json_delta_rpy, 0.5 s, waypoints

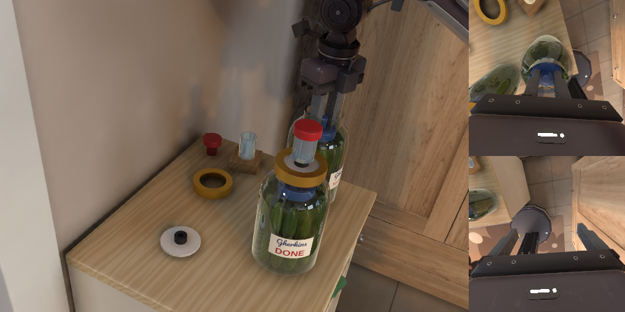R 391 -220 336, 1 -1 -100, 0 -100 1, 110. L 419 78 172, 0 0 -100, -42 -91 0, 25. Base. Camera 194 825 609, 39 -72 -57, -85 -52 8

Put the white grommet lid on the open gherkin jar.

{"right": {"position": {"x": -0.2, "y": -0.4, "z": 0.0}, "rotation": {"roll": -0.1, "pitch": 0.0, "yaw": 0.0}}, "left": {"position": {"x": 7.9, "y": 16.3, "z": 50.2}, "rotation": {"roll": 0.0, "pitch": 0.0, "yaw": 0.1}}, "base": {"forward": -0.1, "left": -0.1, "turn_left": 0.0}}
